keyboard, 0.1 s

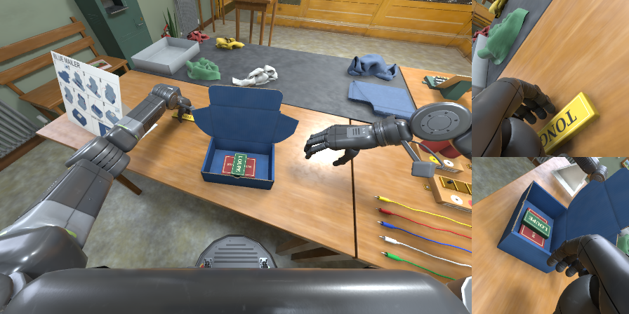R 258 387 264, -7 99 11, -95 -10 30, 68, tips 15 5 125, 21 88 126, 4 88 125, -13 89 122, -27 90 109. L -261 534 627, -24 97 11, -31 4 -95, 54, tips 14 -11 124, 21 -81 125, 4 -81 125, -13 -81 121, -27 -84 110. Base. Head 0 53. Camera 550, 0 82 57, 100 0 0

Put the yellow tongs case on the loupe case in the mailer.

L> x9 index 0 2 0 middle 0 2 0 ring 0 2 0 little 0 2 -1
